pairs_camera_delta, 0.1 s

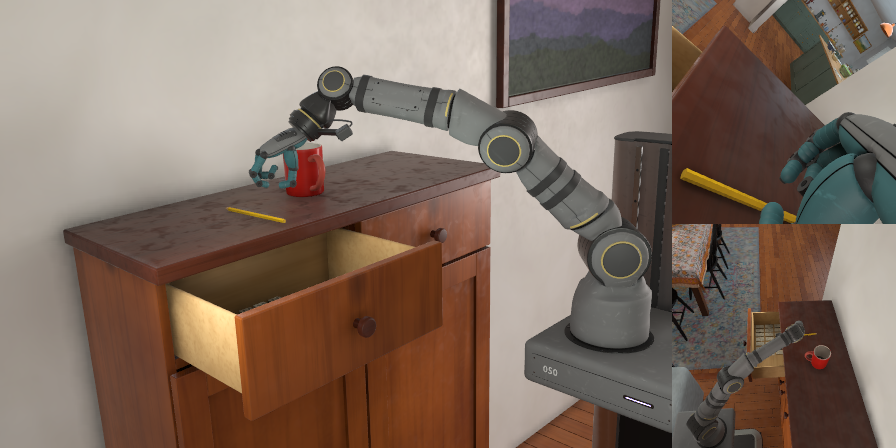R -115 -61 1293, -14 95 28, -91 -1 -41, 11, tips 14 21 90, 15 51 90, 5 37 61. Camera 1520, -5 -96 -28

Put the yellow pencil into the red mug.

position x=-8 y=+16 z=-7 rotation rx=+0.2 ry=-4.0 rz=-1.4 grip=+1 thumb thumb_x=+0 thumb_y=+2 thumb_z=+0 index index_x=-1 index_y=+5 index_z=+2 middle middle_x=+0 middle_y=+0 middle_z=+1
